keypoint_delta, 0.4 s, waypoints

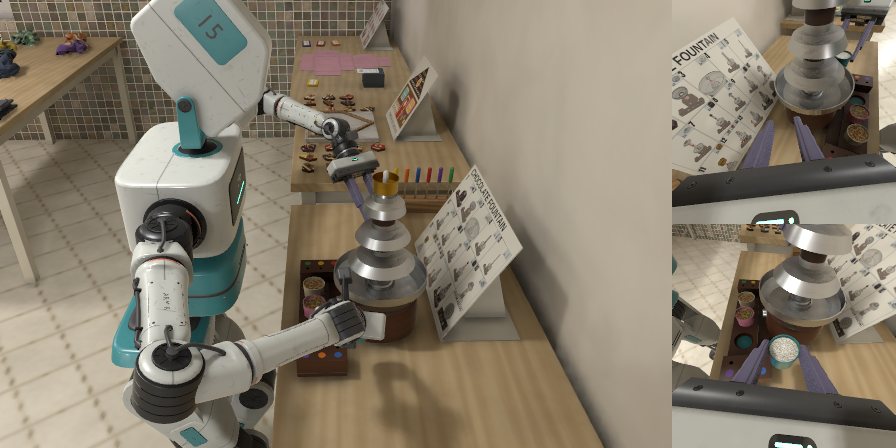R 46 775 889, 13 65 75, 99 -1 -17, 55. L 103 715 1243, 39 64 -66, -86 0 -51, 37. Base. Camera 910, 0 51 86, 100 0 0

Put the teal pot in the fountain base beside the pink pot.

R434528567476497491458498517 L500500500 B500500500
